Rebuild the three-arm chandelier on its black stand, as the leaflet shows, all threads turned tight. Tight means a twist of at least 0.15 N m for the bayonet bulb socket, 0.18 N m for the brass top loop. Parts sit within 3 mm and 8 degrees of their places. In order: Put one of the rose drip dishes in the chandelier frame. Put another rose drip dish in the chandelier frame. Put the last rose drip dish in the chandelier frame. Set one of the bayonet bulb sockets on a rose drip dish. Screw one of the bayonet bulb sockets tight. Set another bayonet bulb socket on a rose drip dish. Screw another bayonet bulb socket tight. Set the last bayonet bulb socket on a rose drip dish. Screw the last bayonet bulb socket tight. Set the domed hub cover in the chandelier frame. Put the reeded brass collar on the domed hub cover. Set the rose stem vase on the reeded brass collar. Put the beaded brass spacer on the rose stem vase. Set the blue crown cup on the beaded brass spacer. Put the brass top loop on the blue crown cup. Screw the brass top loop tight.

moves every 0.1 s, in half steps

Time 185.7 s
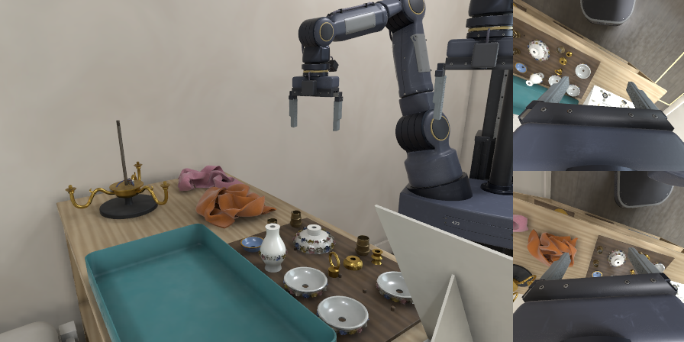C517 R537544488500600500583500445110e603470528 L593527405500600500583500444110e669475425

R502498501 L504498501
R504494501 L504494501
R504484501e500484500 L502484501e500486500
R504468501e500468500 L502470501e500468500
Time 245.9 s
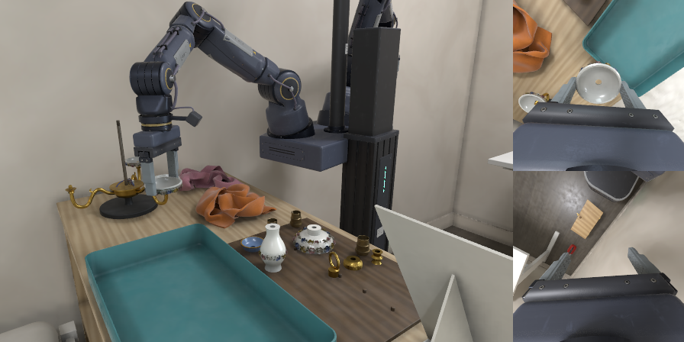C517 R633523663500600500403500525110e603442595 L448566441500600500469500405080e457476513

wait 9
B501500499
B502500495
B504500491
B506500489
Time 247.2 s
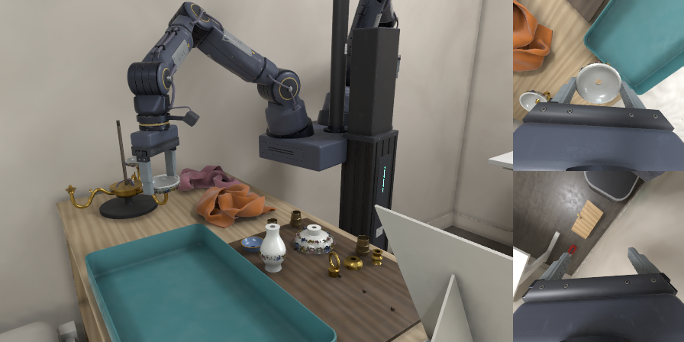C517 R634523663500600500404500526110e603442595 L445566443500600500468500405080e456476515

B505500490
hold
hold
hold
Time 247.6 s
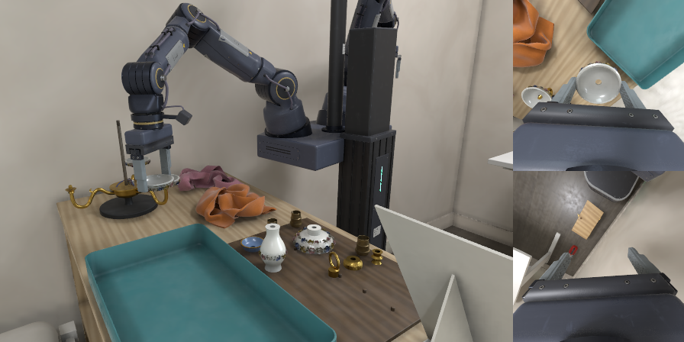C517 R634523662500600500404500528110e603442595 L442566447500600500466500406080e454476518

hold
hold
B496500508
B492500517
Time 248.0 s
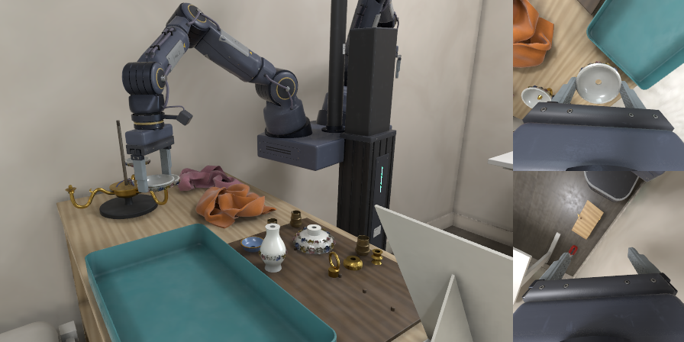C517 R634523663500600500404500527110e603442595 L443566446500600500467500406080e455476516

B494500513
hold
hold
hold
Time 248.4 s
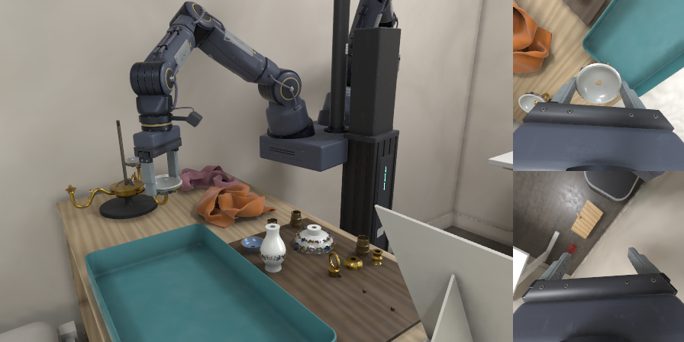C517 R633523663500600500403500525110e603442595 L447566441500600500469500405080e457476513

hold
hold
hold
hold
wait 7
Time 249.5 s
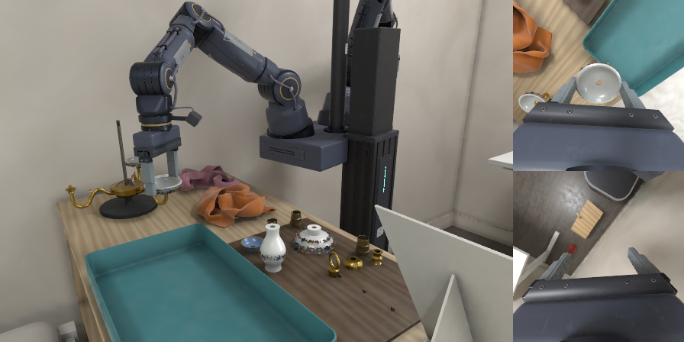C517 R633523663500600500403500525110e603442595 L447566441500600500469500405080e457476513

L482498513500504500500
L460500527500510500500
L436502542500516500500
L420502552500520500500
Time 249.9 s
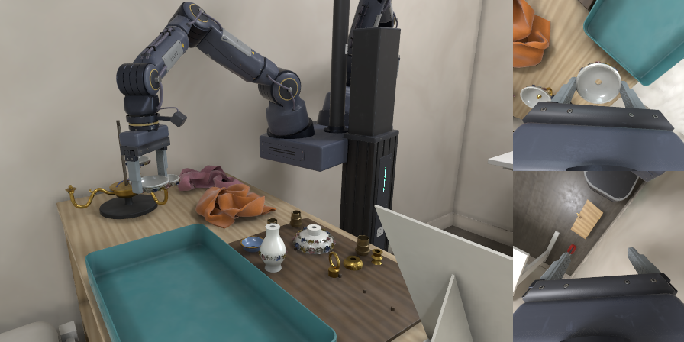C517 R633523663500600500403500525110e603442595 L437567448500600500461500408080e456476516

L413502557500522500500
L408504559499522502500e475510537
L410504560499522502500
L410504560500522500500
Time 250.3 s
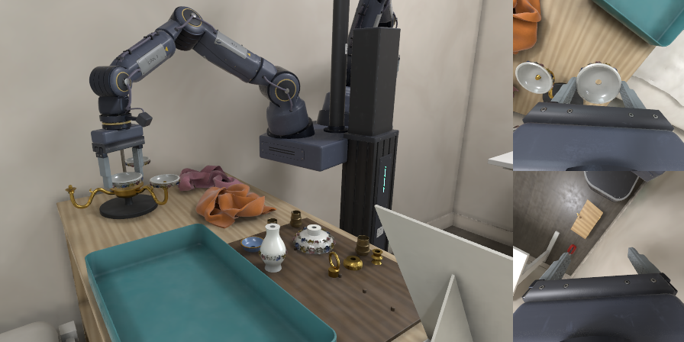C517 R633523663500600500403500525110e603442595 L417568460500600500446500416080e451478523

L410502558500522500500
L410502558500522500500
L410502558499522502500
L410504558499524502500
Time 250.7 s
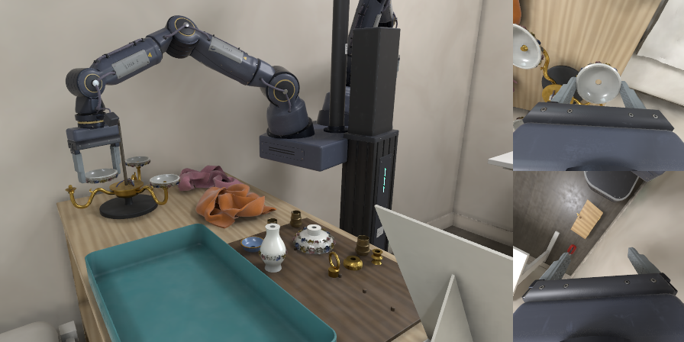C517 R633523663500600500403500525110e603442595 L397569472500600499433500426080e446483528

L411504556500522500500e473548513
L417502554502520501500e475554510
L429504547502516501500
L450504533499508502500
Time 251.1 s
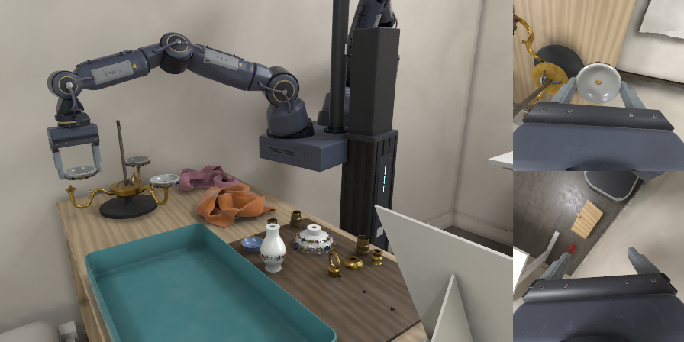C517 R633523663500600500403500525110e603443595 L380571482501600500423500436080e441494530

L461504525499504502500
L463504524
L464506522
L466510523
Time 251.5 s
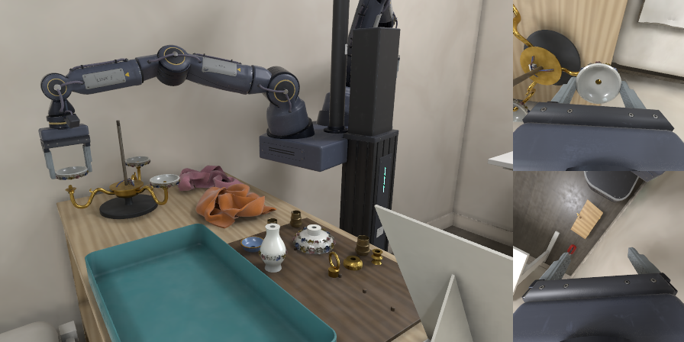C517 R633523663500600500403500525110e603443595 L372572487500600499423500437080e439502528

L477516515
L489520508
L498514504
hold
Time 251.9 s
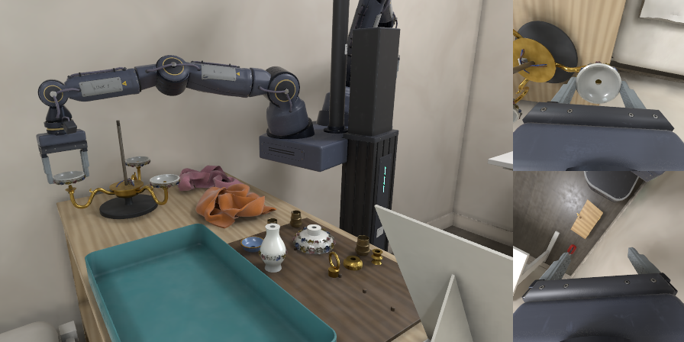C517 R633523663500600500403500525110e603443595 L369576489500600500423500436080e438509526

hold
hold
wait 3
L499504502
L499510502
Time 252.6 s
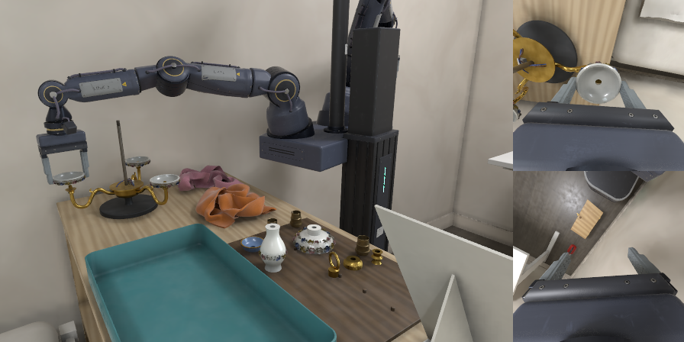C517 R633523663500600500403500525110e603443595 L369577489500600500423500437080e438510526

L502510501
L502506501
L502506501
L503508499
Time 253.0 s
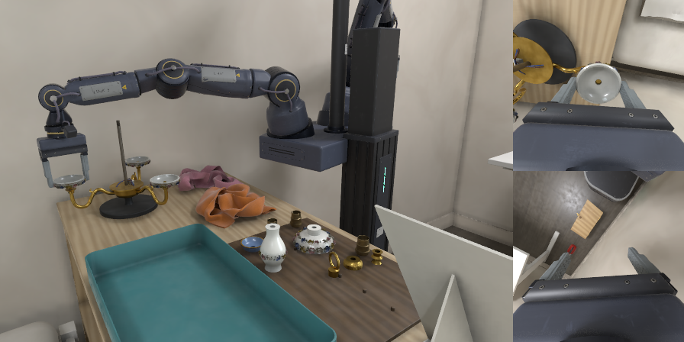C517 R633523663500600500403500525110e603443595 L369579489500600500423500437080e438511525

hold
L502500501
hold
hold
L502504501
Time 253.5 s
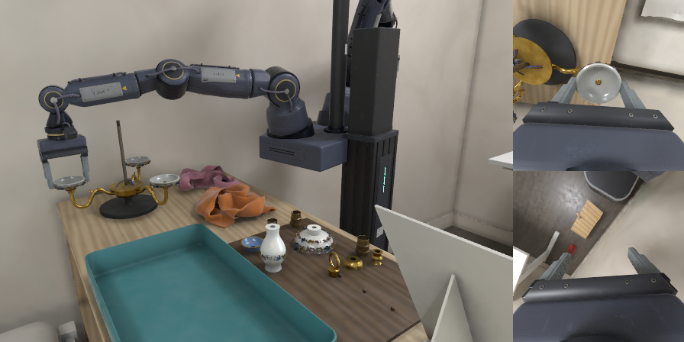C517 R633523663500600500403500525110e603443595 L369580489500600500423500437080e438512525

L502508501
L502506501
L502500501
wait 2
L502498501500500500520
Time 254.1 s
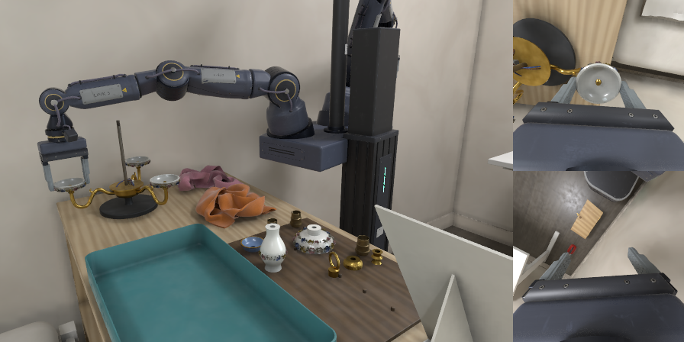C517 R633523663500600500403500525110e603443595 L369581489500600500423500437080e438513525

hold
hold
hold
hold
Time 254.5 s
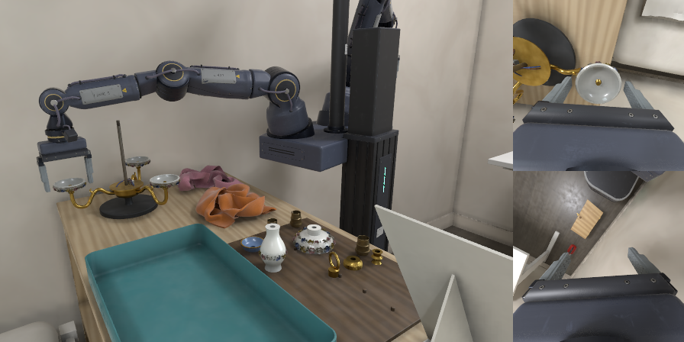C517 R633523663500600500403500525110e603443595 L369581489500600500423500436100e438513525

hold
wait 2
L504476502
L508454497
L526448484
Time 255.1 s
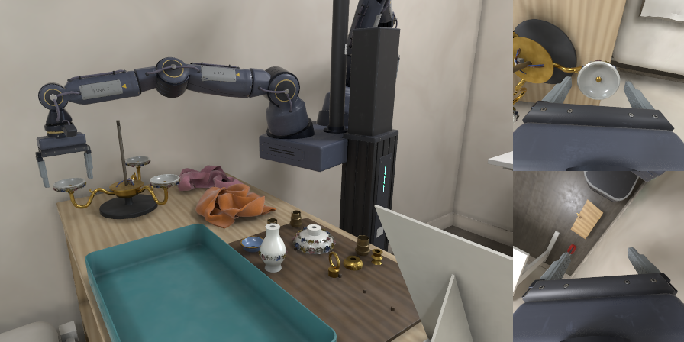C517 R633523663500600500403500525110e603443595 L369576489500600500423500436100e438509526

L547456468501500498475
L568464449501496498500
L579478432500486500460
L593486430500468500460e521442499
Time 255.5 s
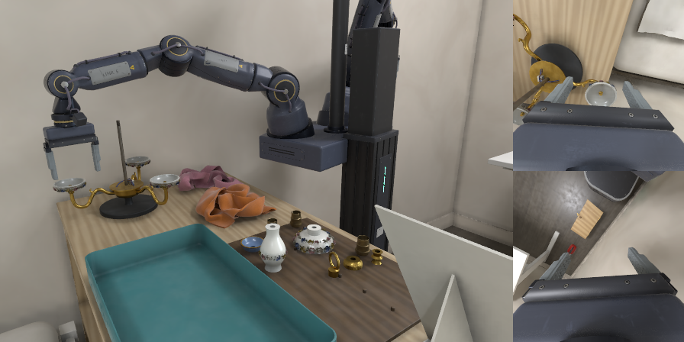C517 R633523663500600500403500525110e603443595 L382569478500600500426500433088e442494527

L600492443500452500460
L610492459498442499474
L615494477498442499500
L623494482501440498500
